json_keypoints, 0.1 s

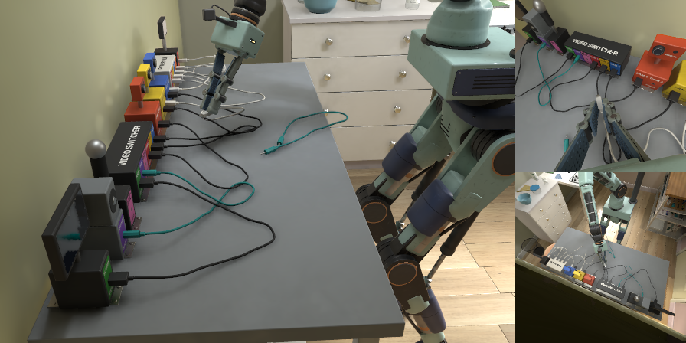R 592 108 899, 41 39 -83, 68 -74 -1, 11. Base. Camera 516 1093 1313, -2 -86 -51, -100 3 -2
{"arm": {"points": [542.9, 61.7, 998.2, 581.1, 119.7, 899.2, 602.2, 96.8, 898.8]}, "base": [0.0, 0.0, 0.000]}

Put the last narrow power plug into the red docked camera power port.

{"arm": {"points": [548.5, 53.0, 998.2, 599.1, 99.1, 899.1, 610.0, 82.3, 898.8]}, "base": [0.1, 0.0, 0.000]}
